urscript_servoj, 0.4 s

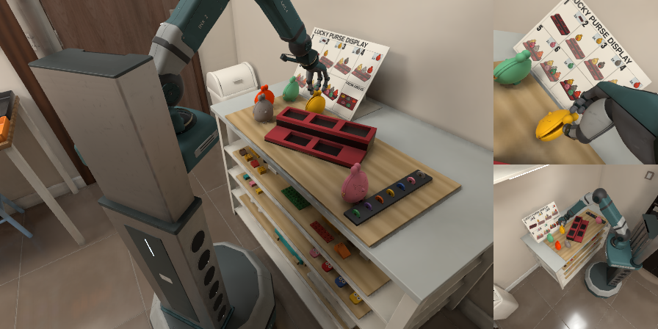R joints 25 41 101 1 -2, 621 -249 930, -1 -1 -100, 91 -41 0, 30, tips 16 27 123, 21 65 124, 3 79 126. Torso joints 680. Base. Camera -429 -508 1440, 67 39 -63, 44 -89 -9
servoj([0.4402, 0.7193, 1.7575, 0.0182, -0.0270])
rq_move(175)
set_thumb([0.016, 0.027, 0.123])
set_index([0.021, 0.065, 0.124])
set_middle([0.003, 0.079, 0.126])
set_torso([0.680])
set_base([0.000, 0.000, 0.0000])

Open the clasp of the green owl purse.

servoj([0.4401, 0.6750, 1.7607, 0.0593, -0.0270])
rq_move(150)
set_thumb([0.015, 0.020, 0.124])
set_index([0.021, 0.073, 0.125])
set_middle([0.004, 0.074, 0.126])
